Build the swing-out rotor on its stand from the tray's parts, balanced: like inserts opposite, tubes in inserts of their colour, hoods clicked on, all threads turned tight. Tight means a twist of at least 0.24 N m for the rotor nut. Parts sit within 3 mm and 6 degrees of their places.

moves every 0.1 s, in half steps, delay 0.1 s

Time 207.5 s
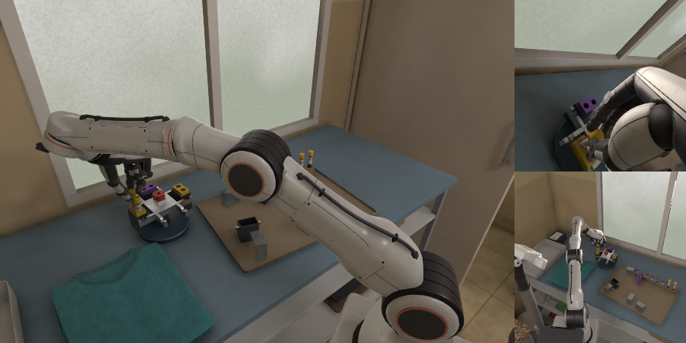C532 R416638440505600507528492596009t521551676i534580678m509582678r485561580l469560572e505573367

Rt500499500i500501500m500501500
Rt500499500i500502500
Rt500498500i500502500m500502500
Rt500498500i500502500m500502500
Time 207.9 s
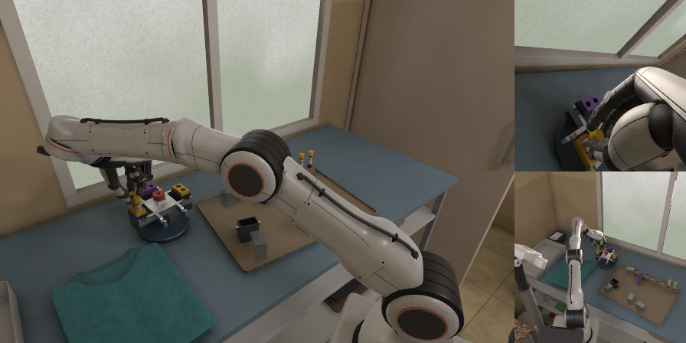C532 R415639440505600507528492596012t521549677i534582678m509583678r485561580l469560572e505573367

Rt500495500i500507500m500506500r500499502l500499502
Ri500506500r500500505l500500504
Rt500497500m500503500r500499506l501498505
Rr501495506l502497508
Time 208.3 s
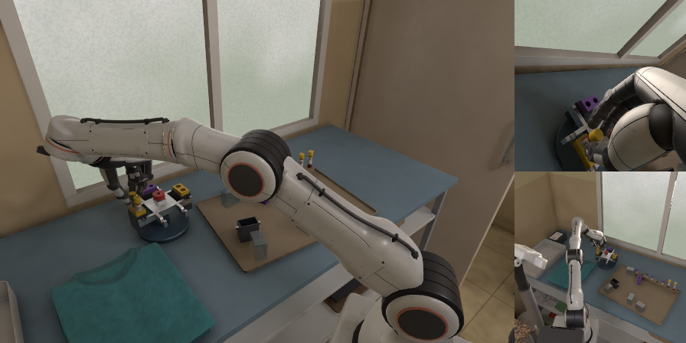C532 R416639440505600507528492596022t521545677i534588678m509588678r485560582l468559574e505573367

Rr501496506l501498505
Rr500498506l500500504
Rr500501505l500500502
Rr500500503l500500502
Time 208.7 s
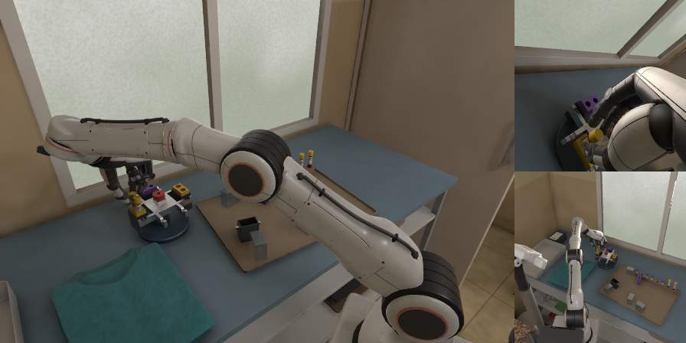C532 R416639440505600507528492596023t521544677i534589678m509589678r486557591l469557582e505573367

Rr500500502
R503496499l501499501
R503484502l501499501
R507466504
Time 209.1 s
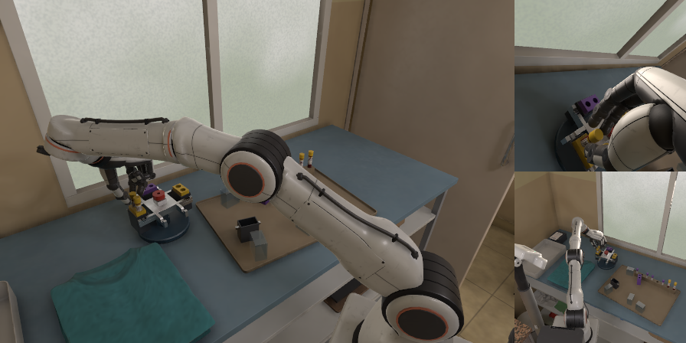C532 R416638440505600507528492596023t521544677i534589678m509589678r486557593l470556584e505573367

R527446517500498500500l500499501
R550436529500496500500
R573450546499494502500
R586476554499492502500
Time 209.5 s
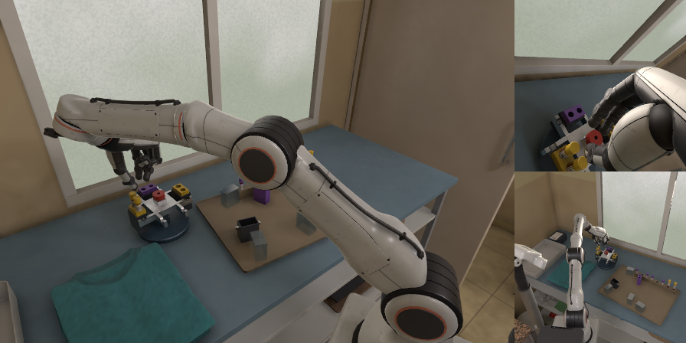C532 R422628445504600507526492596023t521544677i534589678m509589678r486557593l469555584e510566367

R593498558500492500500
R595506559500492500500
R593514558500492500500
R593516556502494501500
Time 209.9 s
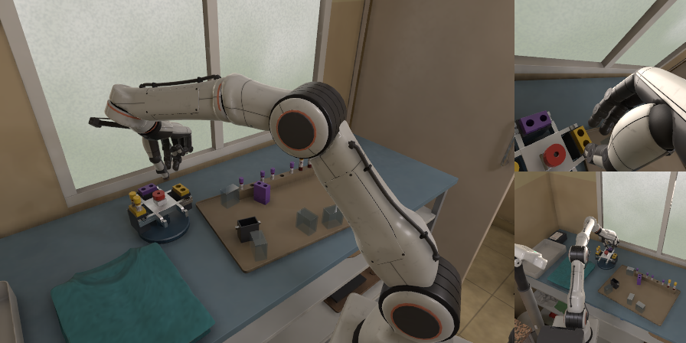C532 R442628458504600506520493598023t521544677i534589678m509589678r486557593l469555584e525553368

R593518556502494501500
R592518557500492500500
R593518558500492500500
R592518557502494501500
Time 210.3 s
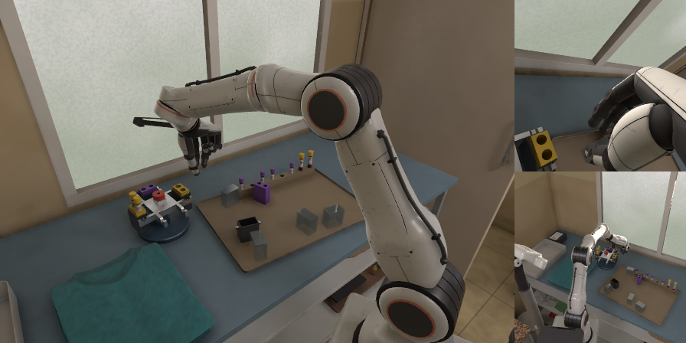C532 R461633470503600506514493599023t521544677i534589678m509589678r486557593l469555585e537546370

R592518557502494501500
R593518558502492501500
R593518558502492501500
R590518556500494500500
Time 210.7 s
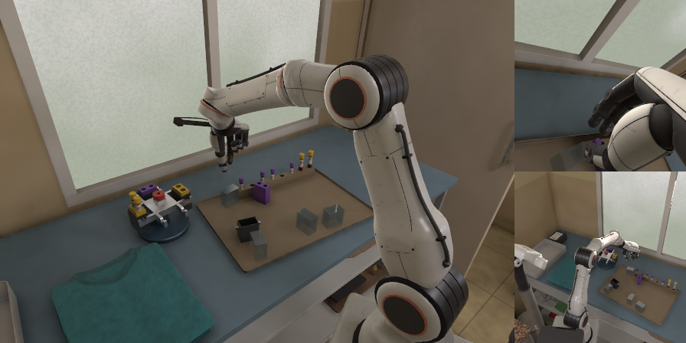C532 R483638485501600507507493600023t521544677i534589678m509589678r486557593l469555585e549542372

R592520557500494500500
R590520556502492501500
R588522555502494501500
R580524550502494501500
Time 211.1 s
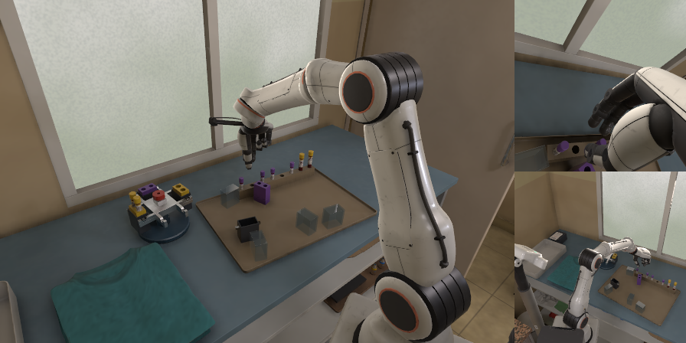C532 R500642496501600506502494600023t521544677i534589678m509589678r486557593l469555585e553542376

R554526534502496501500
R532522517
R513512506
hold
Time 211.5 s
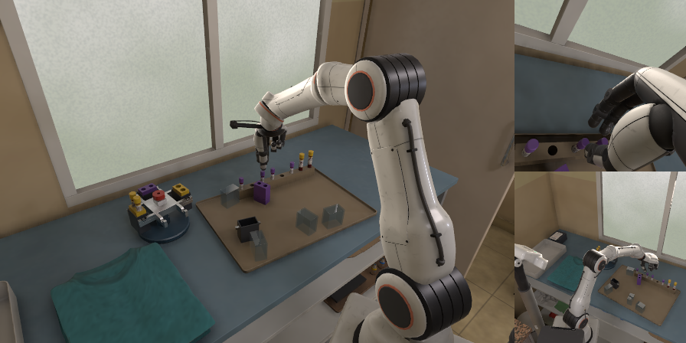C532 R511647503500600506500494600023t521544677i534589678m509589678r486557593l469555585e557543380

hold
hold
hold
hold
R499496497
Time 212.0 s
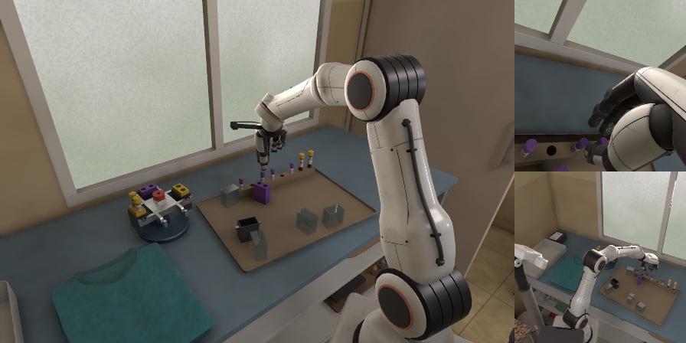C532 R511648503500600507500493600023t521544677i534589678m509589678r486557593l469555585e557543380

R498496496
hold
hold
hold
R501508498
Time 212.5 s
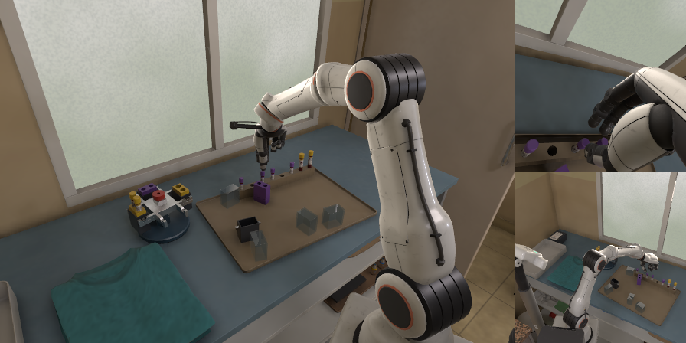C532 R510647503500600507500493600023t521544677i534589678m509589678r486557593l469555585e556543380

R501520498
R501534498
R501542498
R501538498
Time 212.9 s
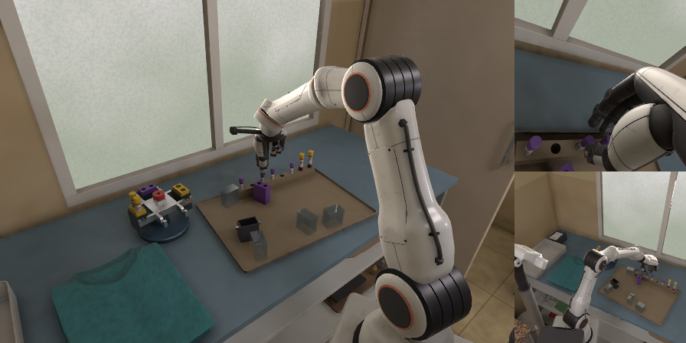C532 R510654503500600506500494600023t521544677i534589678m509589678r486557593l469555585e555545383

R501526498
R502510497
R502502497
hold
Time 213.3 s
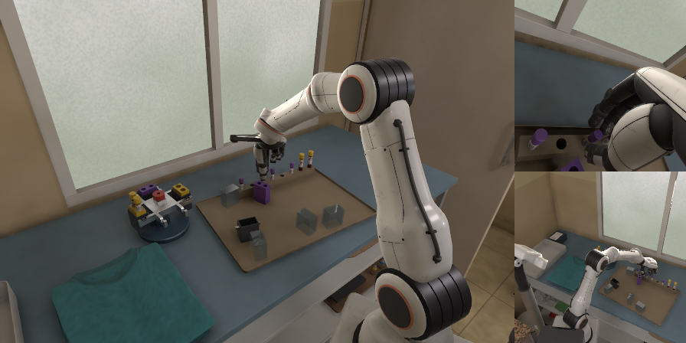C532 R510658503500600507500493600023t521544677i534589678m509589678r486557593l469555585e555546384

Rt500503500i499497500m500496499
Rt500505500i499495500m500494499
hold
Rt500505500i500495500m500495500
Rt500504500i500495500m500496500
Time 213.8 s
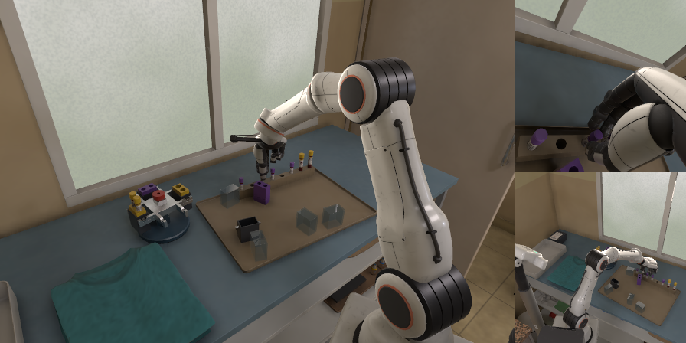C532 R510658503500600507500493600014t521549677i533584678m509583677r486557593l469555585e555546384

Rt500504500i500495500m500496500
Rt500502500i500494500m500495500
Rt500501500i500499500m499500500
Rt501505498i500498499m500499499l501501499
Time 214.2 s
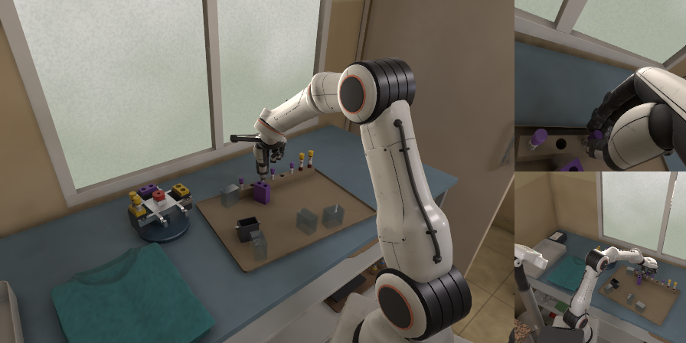C532 R510658503500600507500493600008t521550677i534580679m509579678r486557593l469555585e555546384

Rt501510497i499497498m500498498r500501496l501501497
Rt501512496i499495498m500496498r500500496l501501496
Rr500500496
Ri499494498m500496498r500500496l501501496
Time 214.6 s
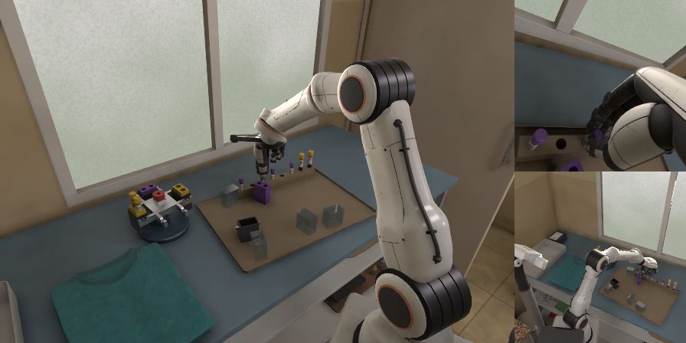C532 R510658503500600507500493600006t521552676i534580678m509579677r486557591l470556582e555546384

Rr500500496
Rr500501496l501501497
R501494498r500501496l500501497
R501482498
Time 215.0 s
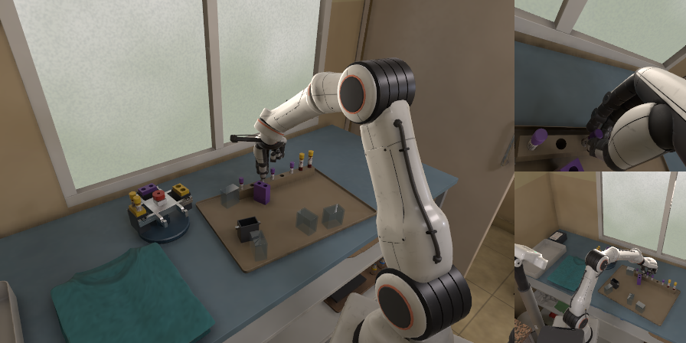C532 R510658503500600507500493600005t521553676i534580678m509579677r486557586l470557578e555546384

R501464498t502507498i498495498r499501496l500501497
R501436498t502506499m499497499l500501497
R496414495r499501497
R469412485t501507498r500502498l500501498
